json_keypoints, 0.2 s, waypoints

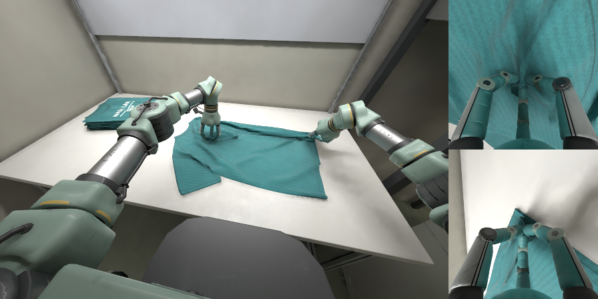R 732 -310 42, 58 0 -82, -80 20 -56, 2, tips 0 -10 143, 8 3 143, -8 4 143. L 661 189 16, -4 6 -100, 99 13 -3, 14, tips 0 14 144, 15 -9 146, -12 -7 144. Base. Camera 106 14 492, 70 14 -70, 19 -98 0
{"right": {"points": [662.8, -309.8, 139.9, 740.9, -311.9, 48.1, 723.2, -307.4, 35.6], "thumb": [0.0, -9.5, 143.3], "index": [7.9, 3.4, 142.9], "middle": [-8.2, 4.0, 142.6]}, "left": {"points": [665.6, 182.0, 135.5, 677.7, 191.4, 15.3, 643.7, 187.1, 16.4], "thumb": [0.0, 14.5, 144.3], "index": [14.6, -8.8, 145.7], "middle": [-11.9, -7.2, 144.3]}, "base": [0.0, 0.0, 0.000]}

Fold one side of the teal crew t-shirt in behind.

{"right": {"points": [663.2, -309.6, 139.7, 750.2, -314.2, 54.2, 714.6, -305.1, 29.1], "thumb": [0.0, 13.2, 128.1], "index": [-20.7, -12.1, 118.0], "middle": [20.8, -11.8, 117.6]}, "left": {"points": [665.2, 181.4, 132.1, 669.7, 190.0, 12.1, 649.9, 187.5, 12.8], "thumb": [0.0, 8.9, 142.3], "index": [3.5, -1.7, 139.7], "middle": [-2.7, -1.6, 139.8]}, "base": [0.3, 0.0, 0.000]}
